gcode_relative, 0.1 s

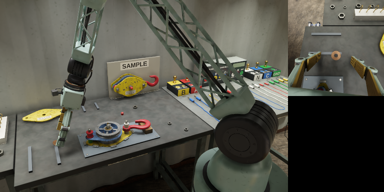R 493 -595 52, 37 1 -93, -12 -99 -6, 132. Camera 520 376 694, -38 -82 -44, -91 42 1

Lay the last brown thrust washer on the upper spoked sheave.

G4 P0
